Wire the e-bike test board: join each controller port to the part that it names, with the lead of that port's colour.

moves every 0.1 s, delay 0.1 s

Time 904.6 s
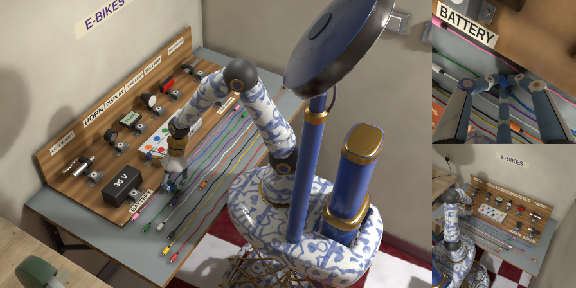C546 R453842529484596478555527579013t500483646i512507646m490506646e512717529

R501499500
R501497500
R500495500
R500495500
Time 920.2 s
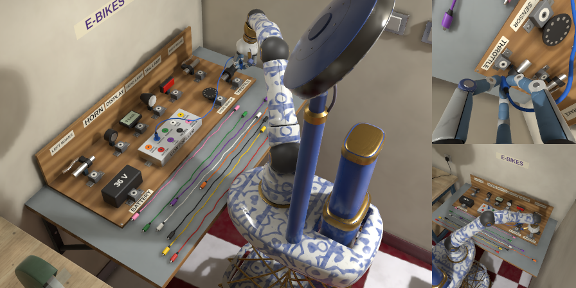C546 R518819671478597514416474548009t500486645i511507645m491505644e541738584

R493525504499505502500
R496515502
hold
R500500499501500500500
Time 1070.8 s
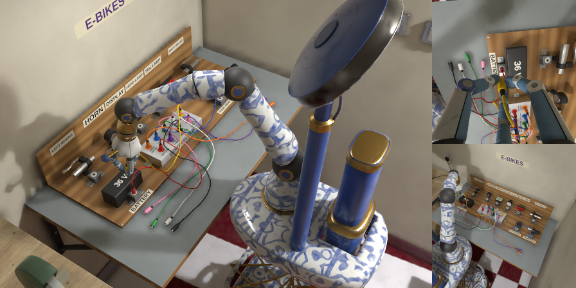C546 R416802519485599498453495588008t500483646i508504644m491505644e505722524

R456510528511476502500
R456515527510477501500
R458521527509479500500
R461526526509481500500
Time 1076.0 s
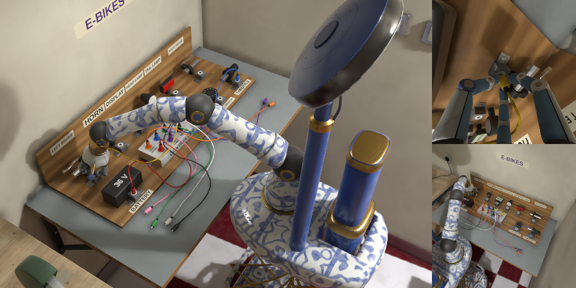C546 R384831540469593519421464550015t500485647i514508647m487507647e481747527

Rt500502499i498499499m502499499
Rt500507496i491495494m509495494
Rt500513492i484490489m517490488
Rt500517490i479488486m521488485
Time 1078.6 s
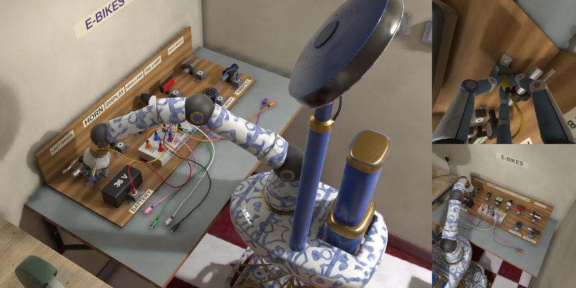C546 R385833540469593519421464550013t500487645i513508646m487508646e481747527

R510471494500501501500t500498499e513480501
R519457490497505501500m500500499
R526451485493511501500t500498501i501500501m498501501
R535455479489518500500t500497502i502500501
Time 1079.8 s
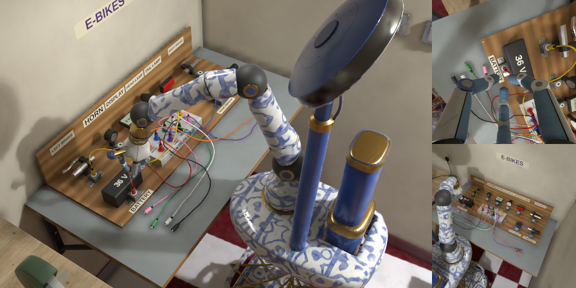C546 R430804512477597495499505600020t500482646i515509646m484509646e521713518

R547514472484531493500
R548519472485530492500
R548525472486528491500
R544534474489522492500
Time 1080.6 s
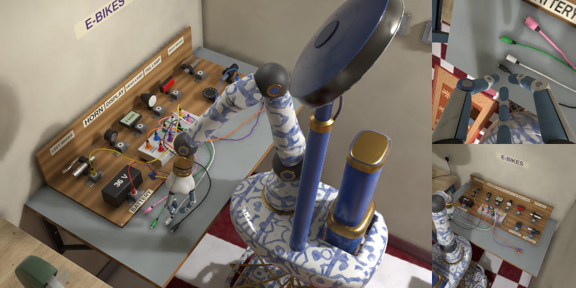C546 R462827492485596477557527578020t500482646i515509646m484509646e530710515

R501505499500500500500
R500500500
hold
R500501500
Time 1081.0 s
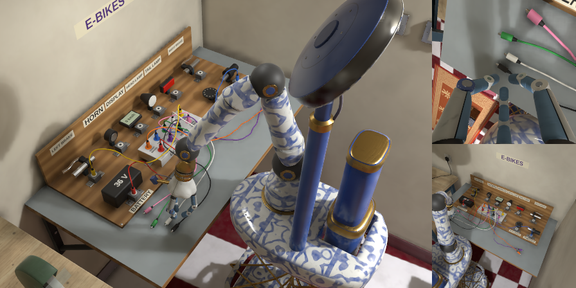C546 R462829492485596477557527577020t500482646i515509646m484509646e529710515

R498506498
R496513496
R496519495
R497520495
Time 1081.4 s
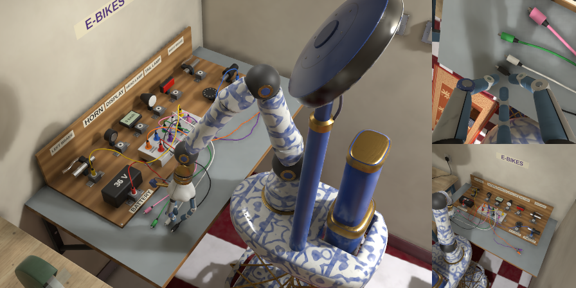C546 R461834491485596477557527578020t500482646i515509646m484509646e524712515

R498518497
R499514499500501500500
R500510500
R500508500
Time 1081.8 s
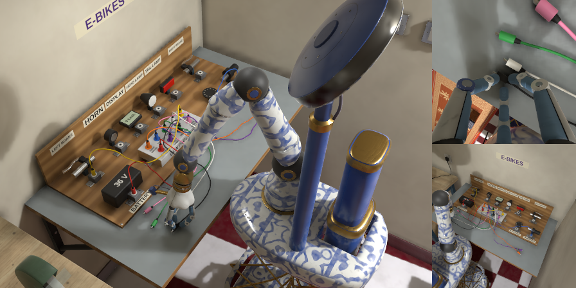C546 R461841490485596478558527577020t500482646i515509646m484509646e518715516

R499505498
R498505497
R497505496t500499501
R497505497t500499501
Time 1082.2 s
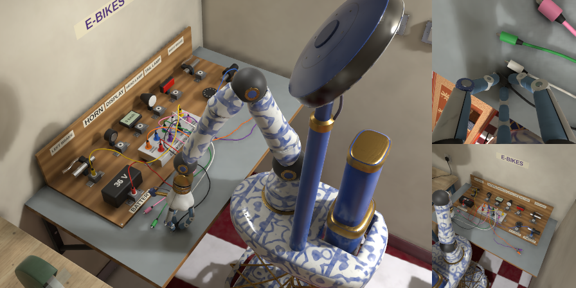C546 R460841489484596477557528577020t500482646i515509646m484509646e516715516

R499503498
hold
hold
Rt500500501
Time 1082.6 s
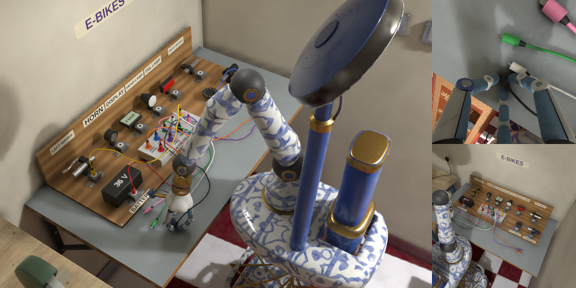C546 R459842488484596477558528577020t500481646i515509646m484509646e516715515

hold
Rt500499500i496498500m504498500
Rt500499500
R500502500i496497500m504498500
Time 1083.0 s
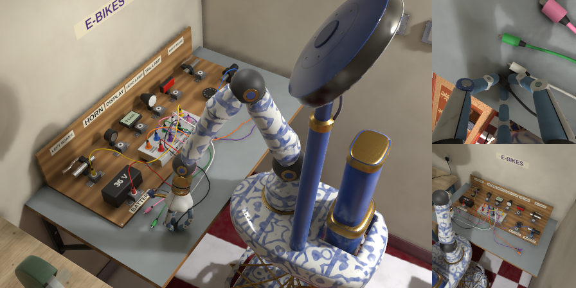C546 R459842488484596477558528577017t500481646i513508647m487508647e516715515

Ri496497500m504498500
Rt500502499i497498498m503498498
Rt500505498i493496496m506496496
Ri493496495m506496496
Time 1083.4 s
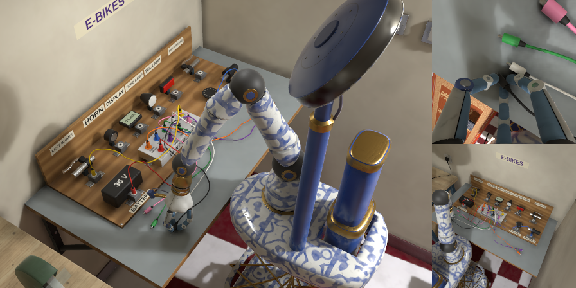C546 R459842488484596477558527577014t500481645i512507647m489507646e516715515

R501500501t500505498i492496495m507496496
Rt500506498i491495495m508495496
Rt500507498i491495495m509495495
R500500500t500508497i490494494m510495494
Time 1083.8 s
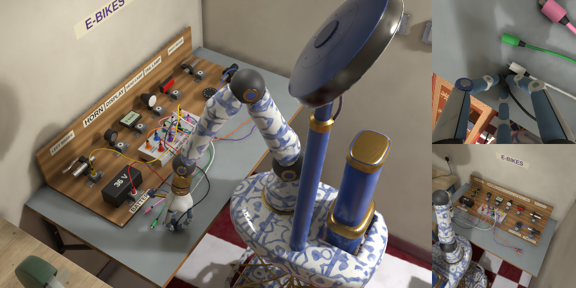C546 R459842488484596477558527577013t500482645i511506646m489506646e516715515

hold
R501499500
R501497500
R500496500
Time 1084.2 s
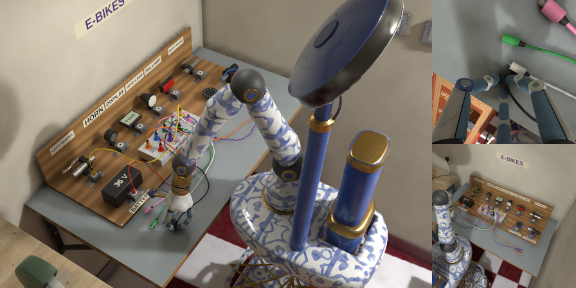C546 R459841488485596477558527577009t500483645i509505645m491506644e517715515

R500495500t500508497i493495496m506495497
R500496500
hold
hold
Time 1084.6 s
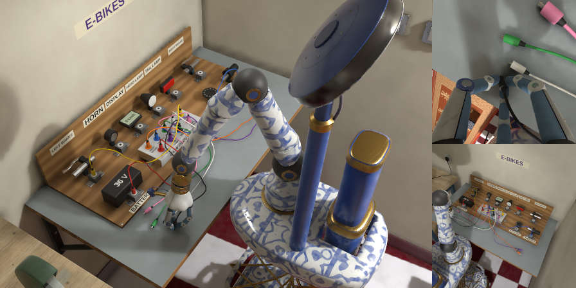C546 R459839488485596478558527577009t500483646i509505645m491505645e518715515

R500485503t500510495i491493494m509493494
R500470508t500514492i486490490m514490490
R498459516t500515492i485490490m515489490
R494454524501498500500
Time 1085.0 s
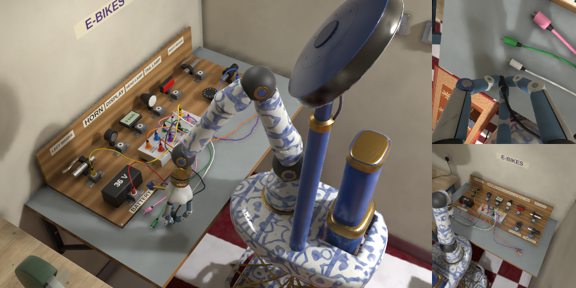C546 R459828492484596478558527577008t500483645i508505644m492505644e527711514

R489455531503492502500m513490490
R485459536506485503500i486490491
R480466541508480504500
R477471543509477504500
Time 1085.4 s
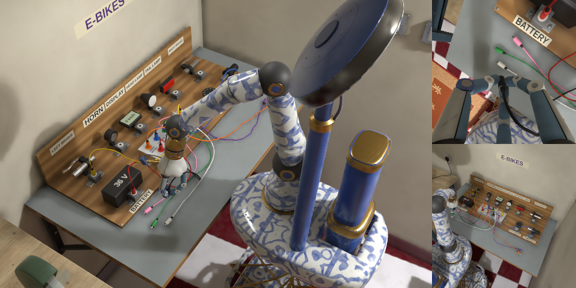C546 R453811507484597482540523589008t500483645i508505644m492504644e534709516

R474477545510475504500
R472482545511473504500t500516492i487490491m512490492
R471488544511472504500
R471491543511472503500
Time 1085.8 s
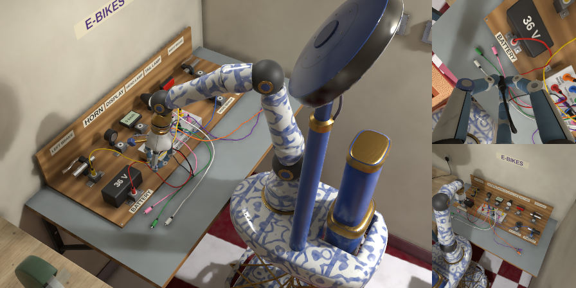C546 R441803526484598490501511599008t500483645i508505644m492504644e527712520

R471495542511472503500t500515493i483490489m517491489e476511519
R470498542511472502500
R469501542511472502500
R468504541511472501500
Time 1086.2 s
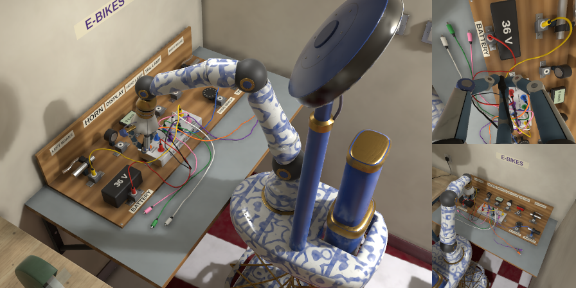C546 R428802545484599498459495591007t500483646i508505644m492505644e515717529

R467509542511473500500
R466514543511474500500
R467520541510476500500
R469525539509478500500
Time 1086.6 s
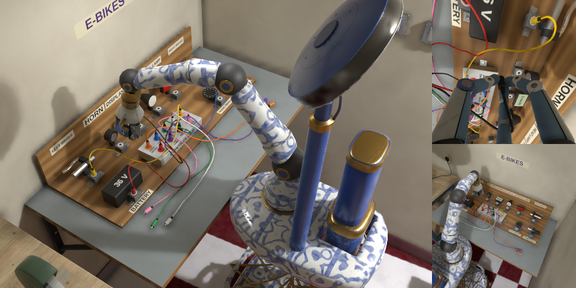C546 R414807564484599506428484567007t500483646i508505644m492505644e501729538

R471533534507484500500
R474538529505490500500
R481536519
R489529509
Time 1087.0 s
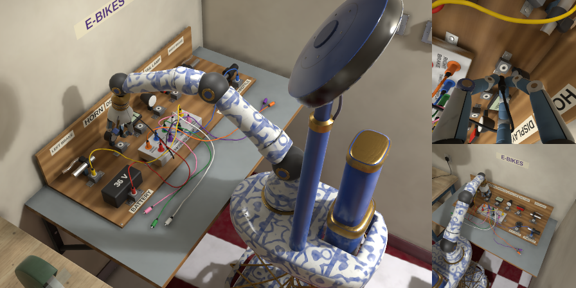C546 R404822577484598510417481553007t500483646i508505644m492505644e490744545

R495516502
hold
hold
hold
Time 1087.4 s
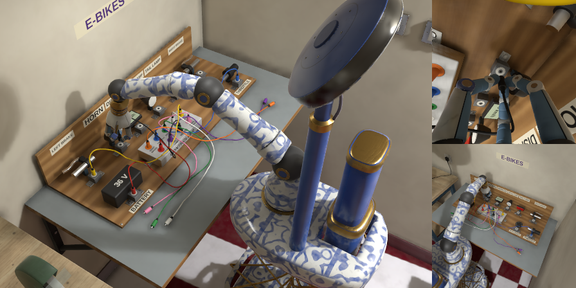C546 R403826577483598510418480553007t500483646i508505644m492505644e489746546

hold
hold
hold
hold
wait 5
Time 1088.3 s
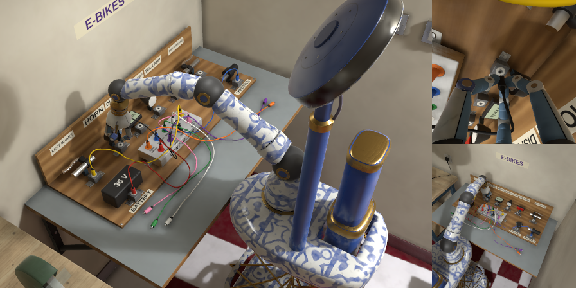C546 R403826577483598510418480553007t500483646i508505644m492505644e489746546

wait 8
R500503500501500499500
R499506500502500498500
R498507500502500497500
R498507500502501498500
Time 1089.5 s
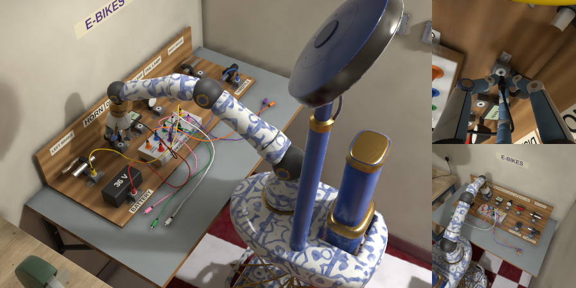C546 R402828577486598513417481553007t500483646i508505644m492505644e487748545

R500506500
R501505500501500499500
R500505500
R499506500500500500500
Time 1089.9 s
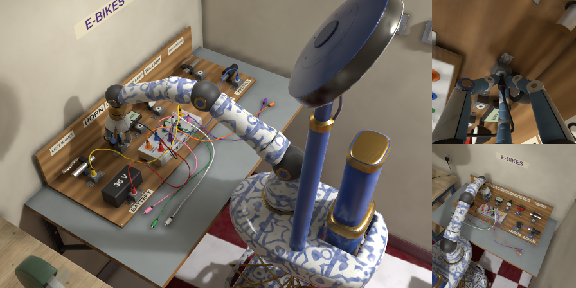C546 R402831577487598514417482553007t500483646i507505644m493505644e486749544

R500504500
hold
hold
hold
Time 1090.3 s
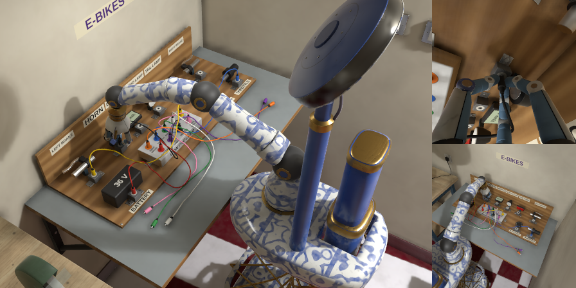C546 R402831577487598514417481553007t500483646i507505644m493505644e486750545

R500507501t500521488i477486482m523486482
R500510501t500523487i476485480m524485480
R500513501m524485480
R500515500i476484480
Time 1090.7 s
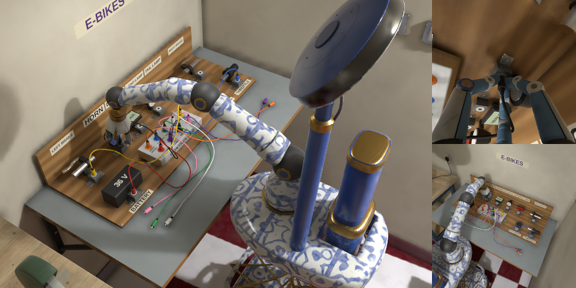C546 R402833577487598514417481553005t500484645i504507643m495506643e485750545

hold
R499513501
hold
hold
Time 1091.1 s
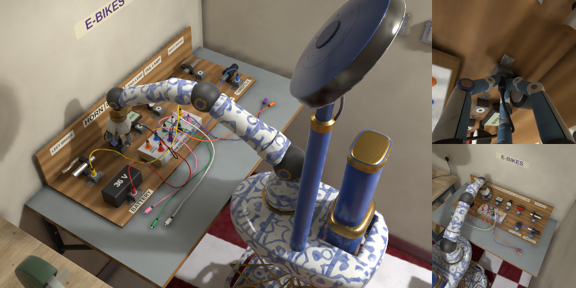C546 R402833577487598514417481553005t500484644i504507643m494506643e485750545

R499506500t500520490i480485483m521486484
R500501500t500511495i491491493m509492493
R500500500t500501500i505499501m496500501
Rt500498502i511502503m491503503
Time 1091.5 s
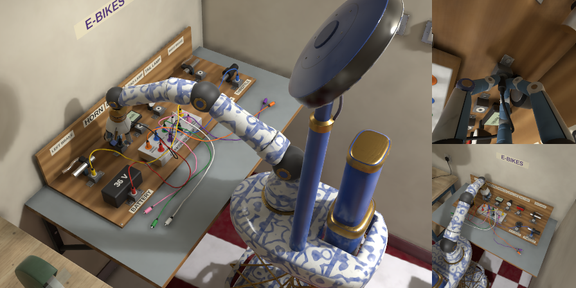C546 R402833577487598514417482553008t500483645i506508644m493506644e486750545

Ri512502503m490503503
Rt500498501i510502502m491503503
Ri503501501m497501501
hold
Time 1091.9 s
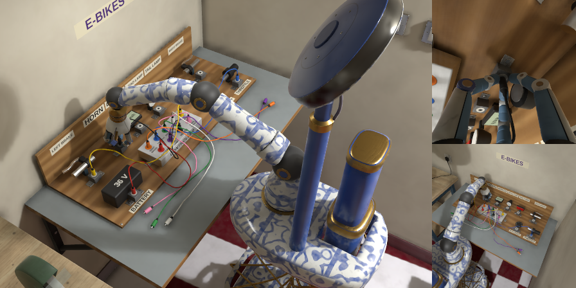C546 R402833577487598514417482553021t500482646i517510647m483509647e486750545

Ri498499500m501500500
hold
Rt500498501
R501499500501500503500
R501498500502499506500
R502497500503499509500
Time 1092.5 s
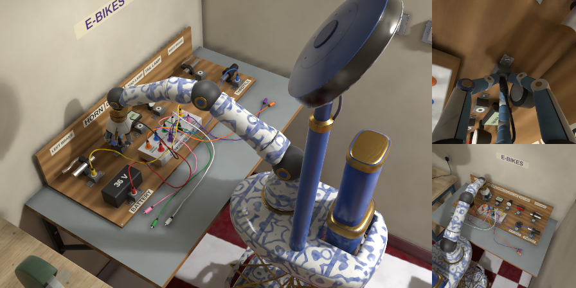C546 R402832577483597515418477552021t500481647i515509647m484509647e488747544

R502497499503499511500t500500501
R502496499503499510500t500501500
R502497500502500507500
hold
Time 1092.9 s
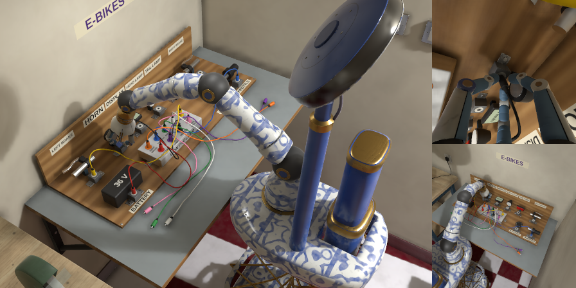C546 R403831577470593519421464550021t500482647i515509647m484509647e493739543

R500499500500500501500
hold
hold
Rt500504500i497498500m503498500
Rt500506500i495497500m505497500
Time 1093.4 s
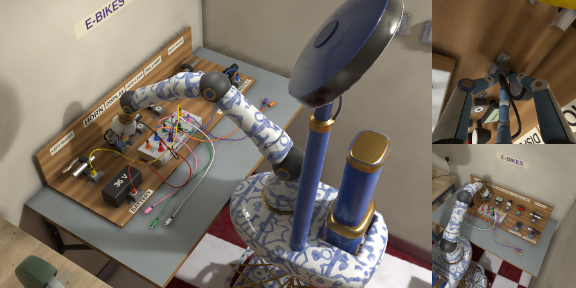C546 R403831577469593519422463550019t500483647i515508647m484509647e493738543

Rt500506500m505497500
Rt500500499i496498500m505497500
Rt500506497i493496496m507496496
Rt500512493i486492491m513493491
